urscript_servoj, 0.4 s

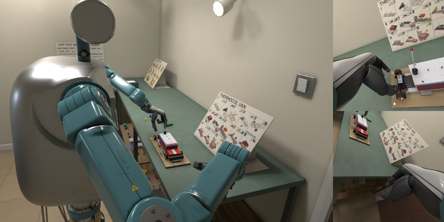R joints 33 63 -35 113 74 -60 -11, 447 -273 113, 0 0 -100, 69 72 0, 8, tips 16 30 124, 15 63 125, 7 44 75. L joints 56 83 -84 128 22 -48 102, 410 333 76, 12 -28 -95, -93 -38 0, 32, tips 15 -14 124, 15 -79 126, 6 -44 74. Torso joints 362. Base. Camera 77 -756 600, 30 89 -35, 95 -30 4
servoj([0.5844, 1.0917, -0.6033, 1.9676, 1.2858, -1.0472, -0.2004]) # right
rq_move(233) # right
set_thumb([0.016, 0.030, 0.124]) # right
set_index([0.015, 0.063, 0.125]) # right
set_middle([0.007, 0.044, 0.075]) # right
servoj([0.9741, 1.4544, -1.4681, 2.2399, 0.3848, -0.8331, 1.7793]) # left
rq_move(170) # left
set_thumb([0.015, -0.014, 0.124]) # left
set_index([0.015, -0.079, 0.126]) # left
set_middle([0.006, -0.044, 0.074]) # left
set_torso([0.362])
set_base([0.000, 0.000, 0.0000])

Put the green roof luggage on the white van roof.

rq_move(234) # right
set_thumb([0.016, 0.030, 0.125]) # right
set_index([0.016, 0.064, 0.125]) # right
servoj([0.9989, 1.3756, -1.4191, 2.1908, 0.4406, -1.1197, 1.9083]) # left
rq_move(171) # left
set_thumb([0.015, -0.015, 0.124]) # left
set_index([0.015, -0.078, 0.126]) # left
set_base([0.000, 0.000, -0.0001])
